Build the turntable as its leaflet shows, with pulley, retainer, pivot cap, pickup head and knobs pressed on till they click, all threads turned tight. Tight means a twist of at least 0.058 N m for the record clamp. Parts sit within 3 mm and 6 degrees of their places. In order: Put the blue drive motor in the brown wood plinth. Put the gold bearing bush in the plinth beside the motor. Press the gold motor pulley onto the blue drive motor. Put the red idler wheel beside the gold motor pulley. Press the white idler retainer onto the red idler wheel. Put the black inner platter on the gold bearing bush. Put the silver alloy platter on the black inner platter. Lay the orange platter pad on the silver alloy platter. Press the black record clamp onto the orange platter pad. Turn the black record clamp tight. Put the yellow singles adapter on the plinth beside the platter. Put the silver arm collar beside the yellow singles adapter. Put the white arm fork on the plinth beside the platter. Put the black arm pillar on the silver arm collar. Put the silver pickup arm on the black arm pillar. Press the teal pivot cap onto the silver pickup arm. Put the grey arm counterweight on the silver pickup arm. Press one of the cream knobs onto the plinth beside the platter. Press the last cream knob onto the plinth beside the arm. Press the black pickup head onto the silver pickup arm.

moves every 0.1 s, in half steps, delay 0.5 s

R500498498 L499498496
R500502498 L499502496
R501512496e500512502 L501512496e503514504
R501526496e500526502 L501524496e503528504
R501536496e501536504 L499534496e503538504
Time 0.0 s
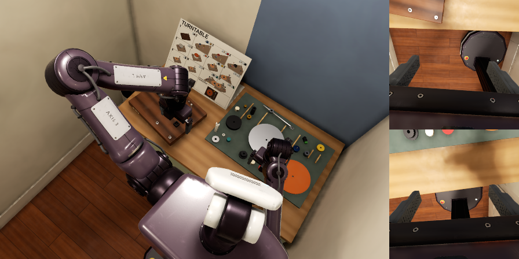C562 R582770349500600500577500436110e573749265 L495738384500600500577500436110e440628350

R500544498e498540502 L500544498e504542507
R500548498e498542500 L502548498e504546509
R500546498e500542500 L501544496e504544507
R499542496e500540502 L499540496e503542504
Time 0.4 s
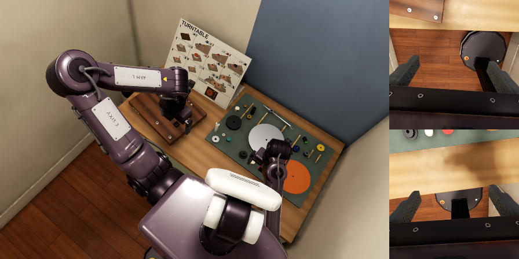C562 R582772349500600500577500436110e573749265 L495740384500600500577500436110e440630350

R501538496e500540502 L499538496e503542504
R501538496e501540504 L499538496e503542504
R502540498e501540504 L500538498e503542504
R500540498e501540504 L500538498e503542504
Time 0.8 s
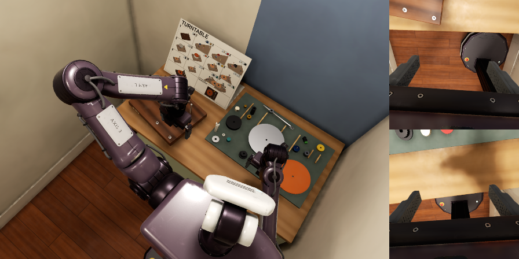C562 R582782349500600500577500436110e573758265 L495750384500600500577500436110e440639351

R500538498e501540504 L502538498e503542504
R499538496e500540502 L501538496e503542504
R499538496e498540502 L499538496e503542504
R499538496e498540502 L499538496e502540502
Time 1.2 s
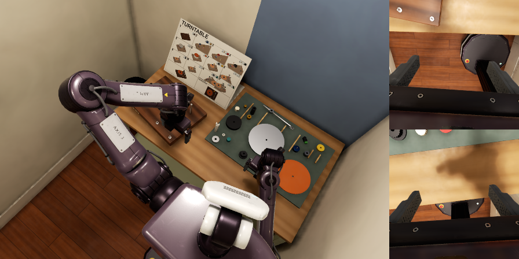C562 R582792349500600500577500436110e573767264 L495759384500600500577500436110e440648351

R502538498e501540504 L499540496e503542504
R502534498e501538506 L499534496e502540500
R502526498e502536508 L500524498e501534494
Re501520506 L502510498e501520496
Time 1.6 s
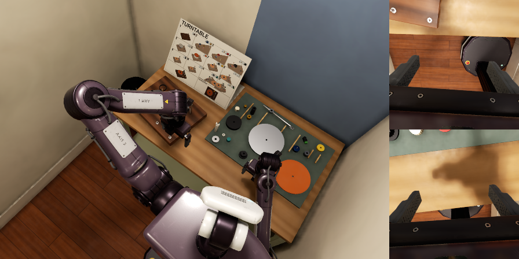C562 R582801349500600500577500436110e573776265 L495768384500600500577500436110e440657351

hold
R500498498 L499498496
hold
hold
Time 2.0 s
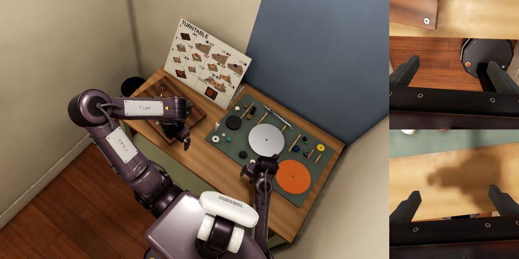C562 R582809349500600500577500436110e573785265 L495777384500600500577500436110e440666351

hold
B501501505
B502504516
B503508530
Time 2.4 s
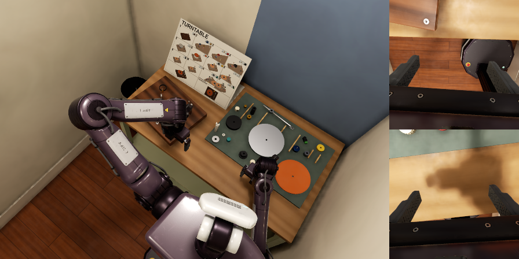C562 R582809349500600500577500436110e574788265 L495777384500600500577500436110e440668350

B504512544
B506516555
B507518563
B507519569
B507520572
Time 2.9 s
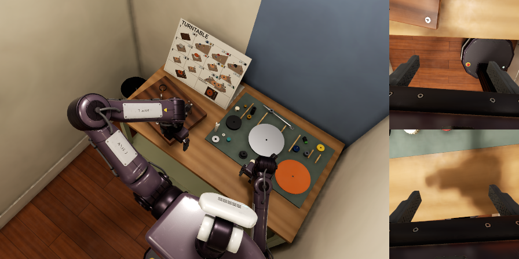C562 R581809351500600500578500438110e573788267 L493777384500600500578500437110e438668349

B507520572
B506519569
B506517563
B505515554
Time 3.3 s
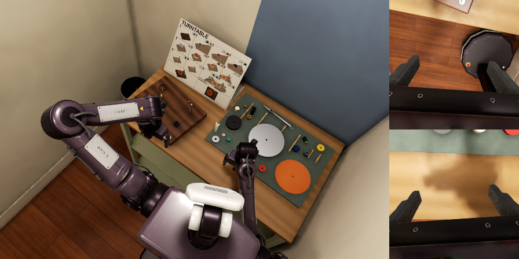C562 R562809367500600500587500451110e568788283 L470777385500600500587500451110e421668342

B504512542
B503508530
B502504516
hold
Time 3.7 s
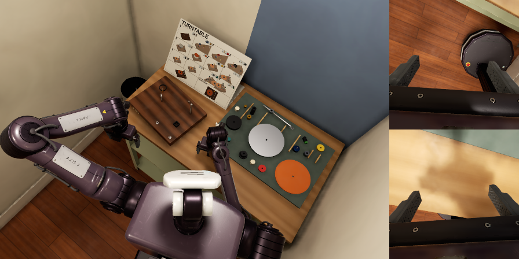C562 R533809382500600500596500471110e557788302 L439778380500600500596500471110e401668327

hold
hold
hold
hold
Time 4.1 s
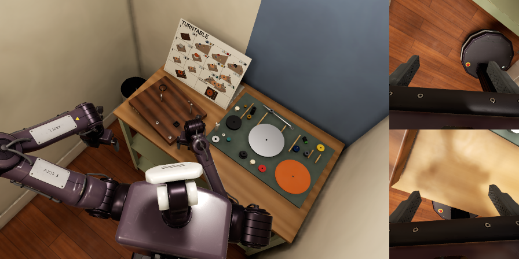C562 R513809389501600500599499484110e548788312 L420778374500600500599500484110e390668316

hold
hold
hold
hold
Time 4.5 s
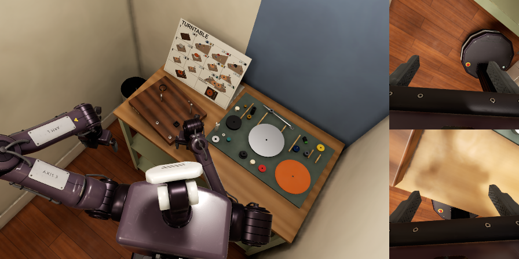C562 R513810389500600500599500485110e548788312 L420777373500600500599500485110e390668316

R502496502502500500500
R502488512507500496500
R503478526517498493500
R503468538525496491500
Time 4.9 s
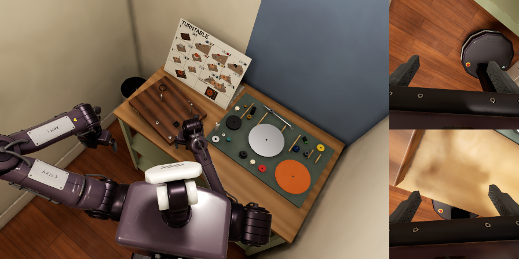C562 R512809389500600500599500485110e548788313 L419777374500600500599500485110e390668316

R501456549533496490500 L502498498
R499442559538494488500
R496432564544492487500
R492422565550490486500e547470550
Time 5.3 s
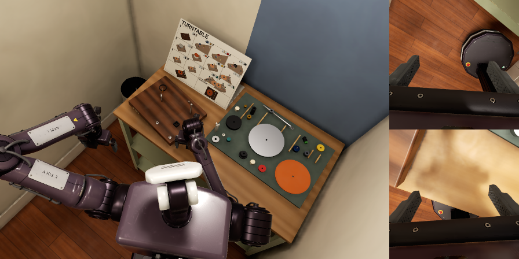C562 R512808390501600502599499485110e549788314 L419777373500600500599500485110e390668316

R488416564555486487500e553464551
R483414556555482487500e559454554
R479414547553478490500e564444555
R477420539551476490500e567436552
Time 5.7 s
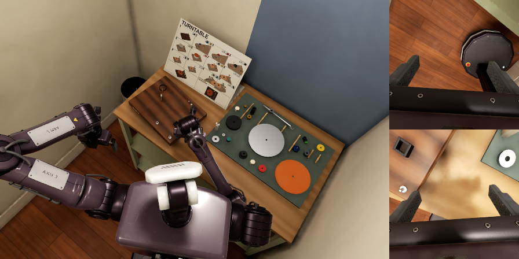C562 R512799401509596526599494488110e555785321 L419777373500600500599500485110e390668316

R479432529547474489500
R483446518539472490500
R492464510533470490500e569416529
R503480504524470489500e570410523
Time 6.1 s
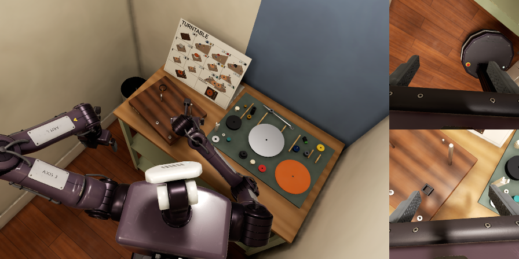C562 R509781415514577562599486494110e568777332 L419777374500600500599500485110e390668316

R518494498514474489500e566410514
R534508495506478491500e561414500
R549518492500482490500e559416490
R563524490494488491500e553422481
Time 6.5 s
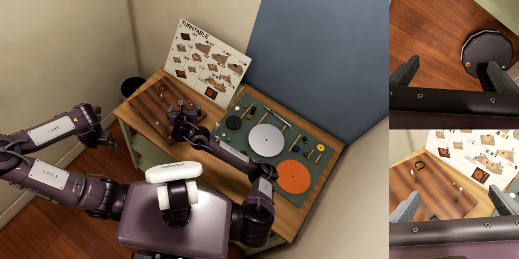C562 R504767422505550586597478507110e583761343 L419777374500600500599500485110e390668316

R571526488491494494500e549426478
R577528485487498494500e542436473
R578526483485500497500e539444468
R576524481484504499500e533450469
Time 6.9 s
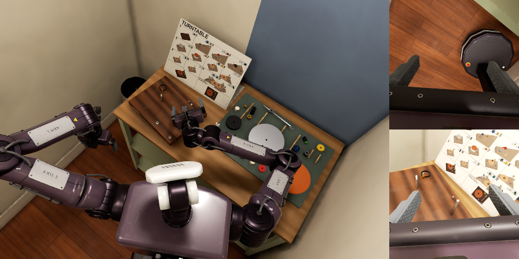C562 R507765423491539592592468523110e598740346 L419777374500600500599500485110e390668316

R570520482485506499500e525458473
R560516482488506500500e522466475
R550512484488506500500e514472479
R538508486490506500500e509482484
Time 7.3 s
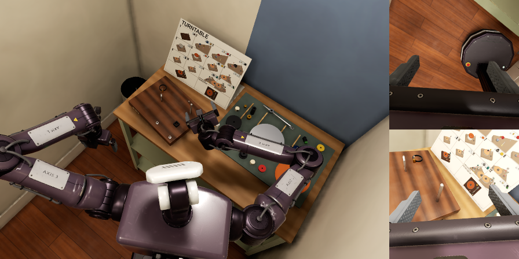C562 R522771421487545588589465530110e609724340 L419777373500600500599500485110e390668316

R524506489e506490491
R513504491498502500500
hold
hold
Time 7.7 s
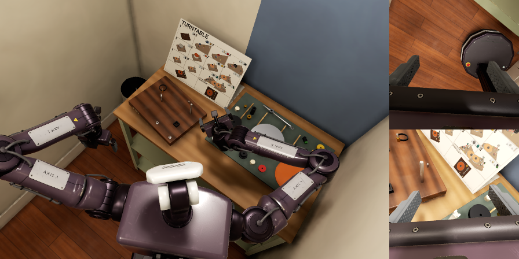C562 R537776417490554583590468531110e616714333 L419777373500600500599500485110e390668316

hold
hold
hold
R502498498
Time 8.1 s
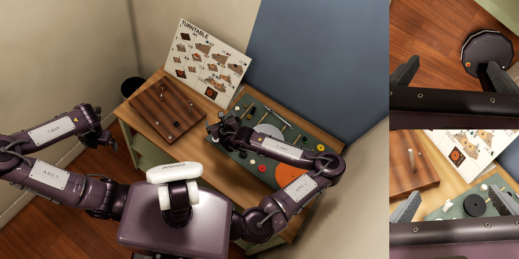C562 R543778415493558581591470530110e618712330 L419778373500600500599500485110e390668315

hold
R501498496
hold
R502498498
hold
R500498500493496497500
R500496500483494495500
R500496498474490493500
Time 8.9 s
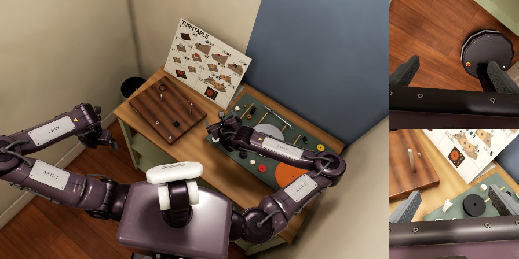C562 R543777415493558581591470530110e618712330 L419777373500600500599500485110e390668315

R500496498469488490500
R500496498467490490500
R499494496466492490500e467468531
R499494496466492490500
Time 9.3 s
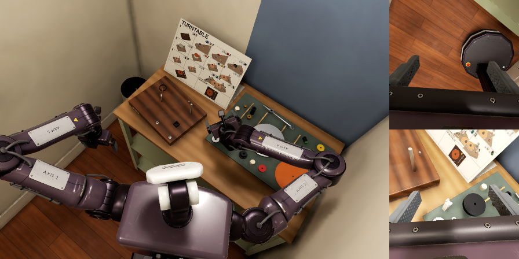C562 R543777415492561579590470533110e617711331 L419777373500600500599500485110e390668315

R502494498466492492500
R502494498466492492500
R501494496464492493500
R501494494464494493500e443464534
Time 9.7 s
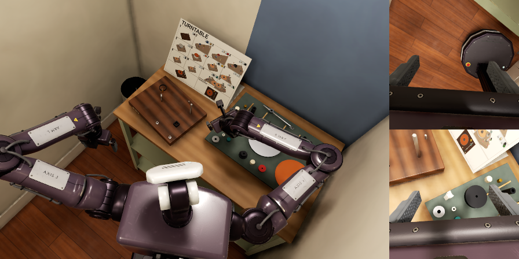C562 R543777415491578562585473546110e613706335 L419777374500600500599500485110e390668315

R503492495464496493500e433452532
R503490495464496493500e423452532
R503492495466498492460e416458531
R529500492474498493460e446470515
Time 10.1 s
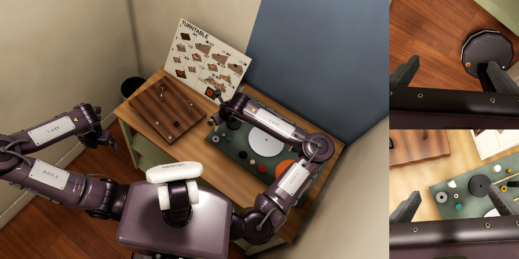C562 R543776415493592538580482557110e606701341 L419777374500600500599500485110e390668316

R560514486483496497460e490490500
R586528483492496500500
R600534482498496500500
R602536480500494500460
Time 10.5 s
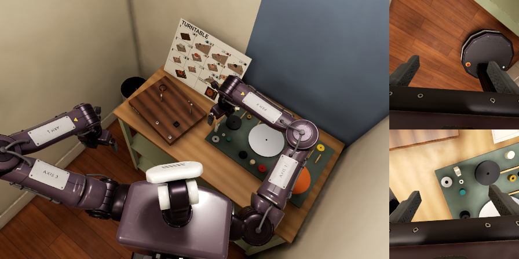C562 R543774414498599511577495563110e592692348 L419777374500600500599500485110e390668315

R600536480500494500460
R599534483500494498473e540512476
R597534483e536512477
R597534483502496500500e539524478
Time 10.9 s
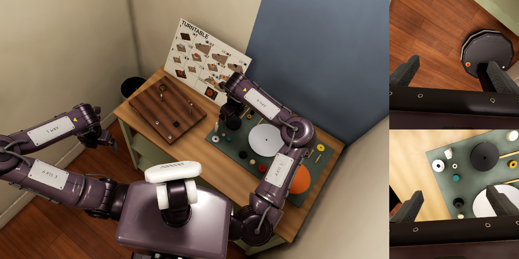C562 R557778412500600500576500565094e589689348 L419777373500600500599500485110e390668315

R600536482502494500500e542538477
R602536482500494500500e537538479
R600536482500496500500e529534482
R599536483500496500500e525536483
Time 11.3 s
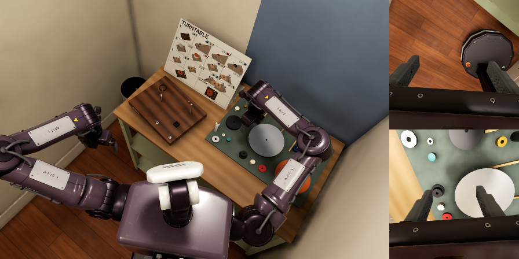C562 R579786408500600499573500569066e601692342 L419777374500600500599500485110e390668315

R599534483500494500500e520538488
R597534483500494498500e515536491
R597534483502494498500
R595534483e504534501
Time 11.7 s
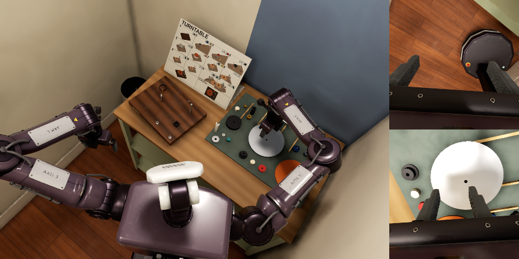C562 R601794405500600500570501572046e610698336 L420777373500600500599500485110e389668315

R591530484500496500500e502540508
R573524486500496500500
R551518490
R526508495502498498500
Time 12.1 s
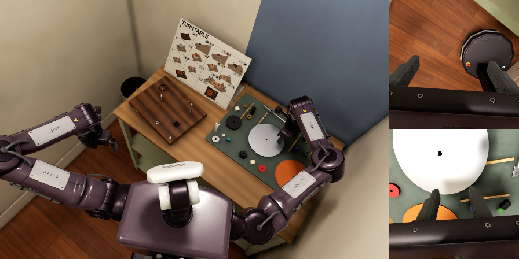C562 R623803401500600499567501574046e615706332 L420777373500600500599500485110e390668315

R507500496
hold
R497498496500500500500
hold
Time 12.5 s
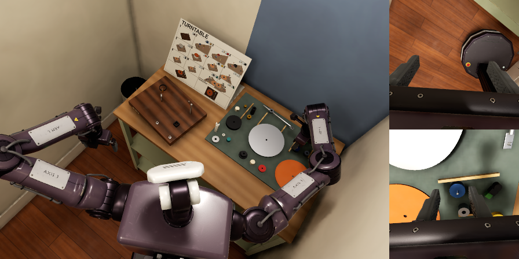C562 R641809398499600499565501576046e616713332 L420777374500600500599500485110e389668316

R497514496
R497534494
R495542495
R497538494
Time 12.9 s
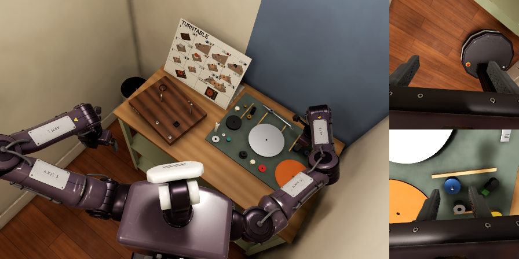C562 R643810398500600500564500577046e616714333 L420777373500600500599500485110e389668316

R497524496
hold
hold
R500496498500500500475
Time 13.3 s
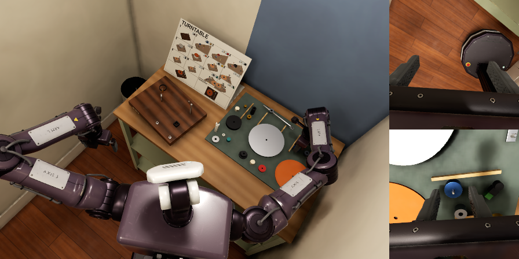C562 R643815398500600500564500577046e616716333 L420777373500600500599500485110e389668316

R500498498
hold
hold
hold
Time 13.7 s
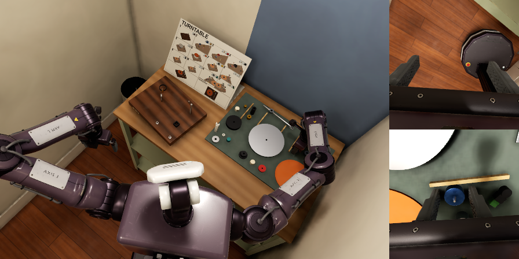C562 R642820397500600500564500577046e615719334 L420777374500600500599500485110e389668316

hold
hold
hold
hold
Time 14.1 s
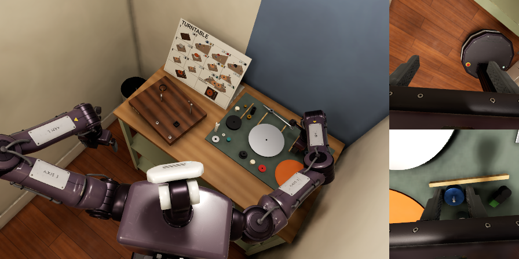C562 R643820398500600499564500577031e615719334 L420777374500600500599500485110e389668316

hold
R497496496
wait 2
R497498496
hold
R498496498
R495474497
R487450498500502500500
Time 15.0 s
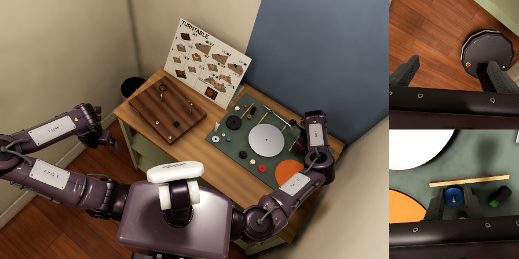C562 R642819397500600500564500577030e615719334 L420777373500600500599500485110e389668316

R459444498500508500500
R424452497500512500500
R406460498500514500500
R400466499498516500500
R398468500498518502500
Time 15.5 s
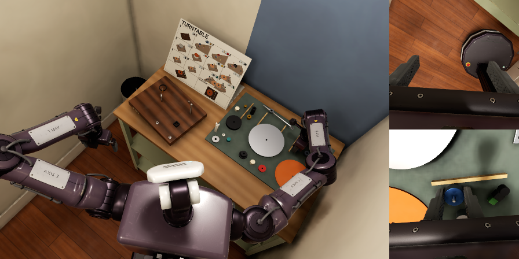C562 R642816397500600500564500577030e616718333 L420777374500600500599500485110e389668316

R398470500500516502500
R400470499500516500500e487476515
R400468499500516500500e480468522
R400466499500516500500e475468527
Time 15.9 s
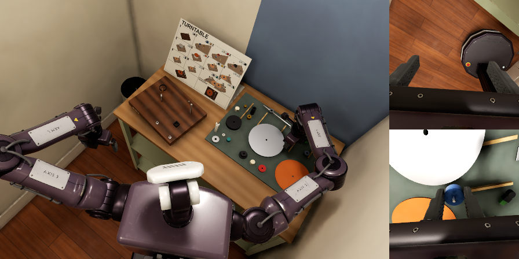C562 R626806398500600500571500570030e619712328 L420777373500600500599500485110e389668316

R400468499500516502500e473476530
R400470499500516502500e468476533
R402470499498518500500e462472536
R402470499498518500500e456468537
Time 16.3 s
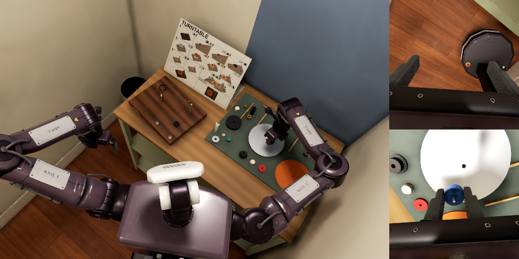C562 R603800398500600500579500561030e618709329 L420777373500600500599500485110e390668316

R400468499500516502500e452466536
R404470499500516502500e452474534
R410470499500516500500e447472533
R428478498500512500500e454474525
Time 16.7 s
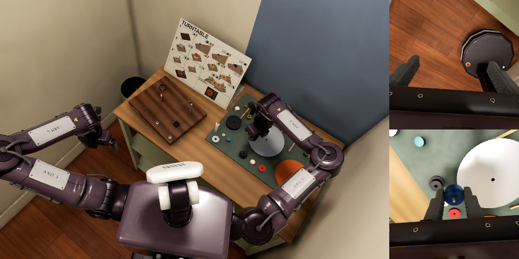C562 R581793399500600500586500550030e613703334 L420777373500600500599500485110e390668316

R449482500500508500500
R475490499500504502500
R493496497
hold
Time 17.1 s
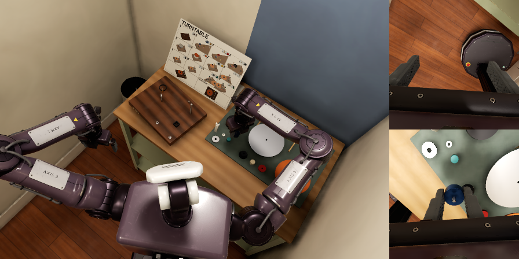C562 R560787399500600499592500539030e604696342 L419777373500600500599500485110e390668315

hold
hold
hold
hold
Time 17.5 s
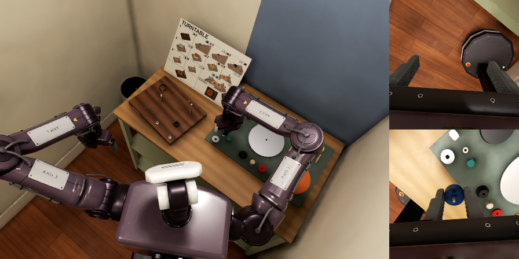C562 R550784399500600500594500534030e596692346 L419778374500600500599500485110e390668315

R504500499
hold
hold
hold
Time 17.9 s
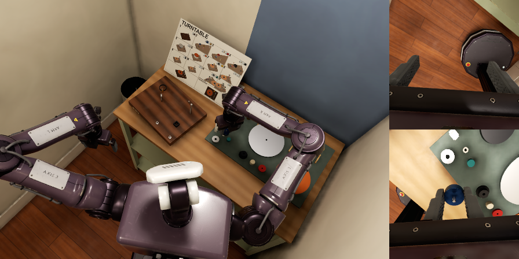C562 R550784399499600500594501534030e597692345 L419777373500600500599500485110e390668315

B501501500
B504505500
B510513500
B516521500
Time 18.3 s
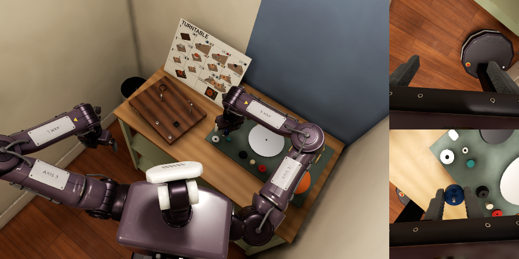C562 R550784400500600500594501534030e597692345 L419777374500600500599500485110e390668315

B521528500
B526534500
B531540500
B534545501
B537548501
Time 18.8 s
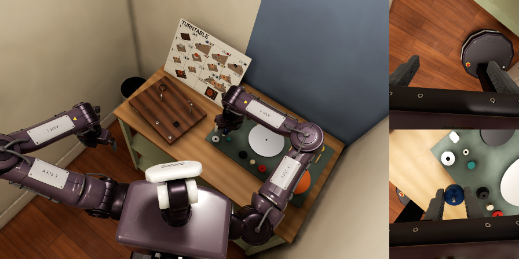C562 R549784401499600500594501534030e595692348 L418777375500600500599500485110e387668318

B539551500
B541553500
B541554500
B541553500
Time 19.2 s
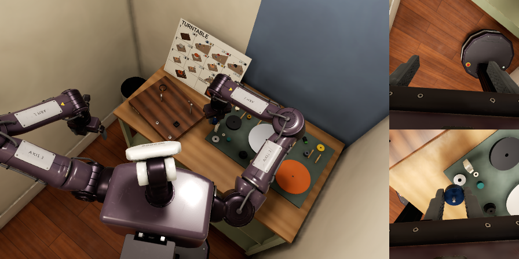C562 R536784415499600500594501534030e582693361 L405777389500600500599500485110e375668331

B540553500
B538550501
B535546501
B532542500
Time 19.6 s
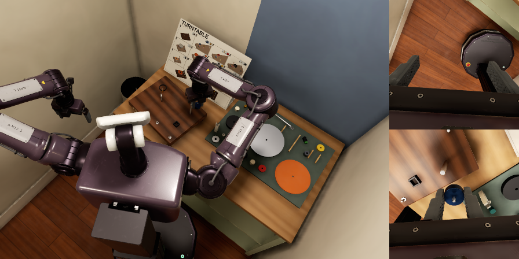C562 R516784435499600500594501534030e562692381 L385777409500600500599500485110e355668351

B528537500
B524531500
B519524500
B513517500
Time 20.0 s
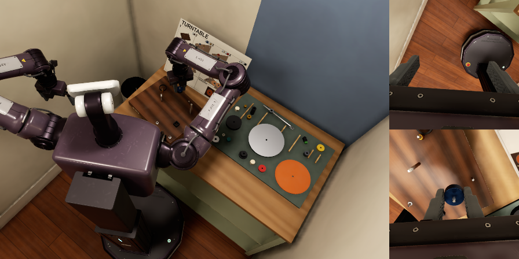C562 R495784457500600499594501534030e542692402 L364778430500600500599500485110e335668372

B507510500
hold
hold
hold
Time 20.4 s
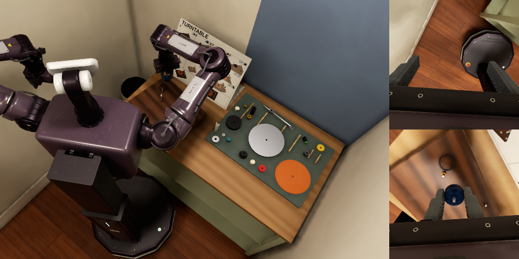C562 R480784472500600499594500534030e528692417 L349778445500600500599500485110e320668387

hold
hold
hold
hold
